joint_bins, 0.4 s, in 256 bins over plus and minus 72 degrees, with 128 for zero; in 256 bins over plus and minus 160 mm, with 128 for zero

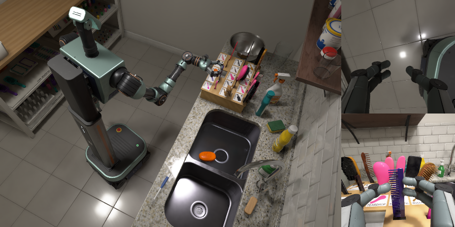R joints 31 4 88 -80 -78 151, 606 -490 1101, 23 -97 0, -97 -23 0, 22, tips 0 -22 130, 12 16 131, -12 17 131. L joints -13 8 33 0 -16 90, 132 352 385, 7 13 -99, -2 -99 -13, 32, tips 0 25 145, 12 -24 147, -12 -23 146. Torso joints 687. Base. Camera -427 -884 2193, 44 33 -84, 64 -77 4

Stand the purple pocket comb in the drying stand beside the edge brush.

127 128 126 127 128 131 15 128 128 128 128 128 128 128 128 128 128 128 128 128 128 128 65 128 128 128 128 128 128 128 128 128 128 128 128 128
